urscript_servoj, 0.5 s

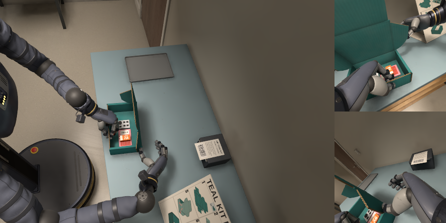R joints 21 31 -9 79 100 -64 2, 564 -193 979, -18 91 -38, 98 20 0, 53, tips 15 14 124, 21 82 126, 4 82 126, -12 83 122, -28 85 110. L joints 19 11 -55 115 3 -77 65, 420 -84 916, -3 -40 -92, -100 7 0, 0, tips 16 -39 124, 25 -51 126, 7 -51 124, -10 -41 59, -21 -41 54. Torso joints 778. Camera 429 -511 1873, 24 45 -86, 96 -25 14
servoj([0.3613, 0.5483, -0.1572, 1.3738, 1.7444, -1.1215, 0.0420]) # right
rq_move(113) # right
set_thumb([0.015, 0.014, 0.124]) # right
set_index([0.021, 0.082, 0.126]) # right
set_middle([0.004, 0.082, 0.126]) # right
set_ring([-0.012, 0.083, 0.122]) # right
set_little([-0.028, 0.085, 0.110]) # right
servoj([0.3319, 0.1872, -0.9655, 2.0016, 0.0438, -1.3518, 1.1367]) # left
rq_move(255) # left
set_thumb([0.016, -0.039, 0.124]) # left
set_index([0.025, -0.051, 0.126]) # left
set_middle([0.007, -0.051, 0.124]) # left
set_ring([-0.010, -0.041, 0.059]) # left
set_little([-0.021, -0.041, 0.054]) # left
set_torso([0.778])

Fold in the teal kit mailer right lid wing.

servoj([0.2975, 0.5510, -0.1636, 1.5013, 1.7111, -1.0732, 0.1170]) # right
rq_move(101) # right
set_thumb([0.015, 0.009, 0.124]) # right
set_index([0.020, 0.082, 0.126]) # right
set_little([-0.028, 0.084, 0.110]) # right
servoj([0.3311, 0.1865, -0.9681, 1.9871, 0.0446, -1.3442, 1.1348]) # left
set_thumb([0.019, -0.072, 0.107]) # left
set_index([0.018, -0.033, 0.118]) # left
set_middle([0.004, -0.037, 0.116]) # left
set_ring([-0.010, -0.041, 0.057]) # left
set_little([-0.021, -0.041, 0.052]) # left
